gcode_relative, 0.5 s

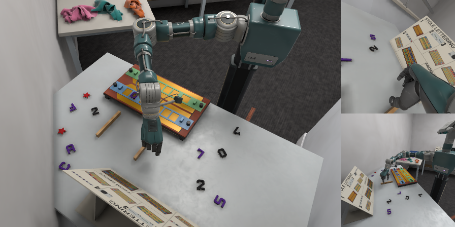R 560 -344 54, 0 0 -100, 94 34 0, 32, tips 15 14 125, 15 79 126, 6 43 74, -10 40 66, -22 39 60. Base. Camera 1021 -244 886, -60 -8 -79, -20 98 6

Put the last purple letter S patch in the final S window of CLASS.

G91 G1 X49.9 Y107.6 Z-5.0 A0.0 B-0.4 C20.2 S32.4
